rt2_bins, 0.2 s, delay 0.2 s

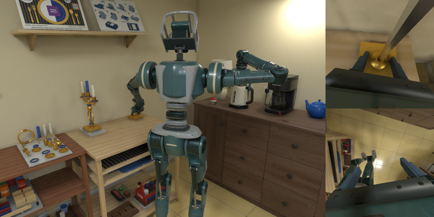R 299 -335 409, 0 0 -100, 0 -100 0, 110. L 557 615 42, 44 55 -71, 78 -62 0, 60. Base. Camera -1232 -393 696, 89 36 -28, 37 -93 -2

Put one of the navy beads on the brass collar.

0 128 128 128 128 128 128 0 119 117 139 128 128 128 117 128 128 128
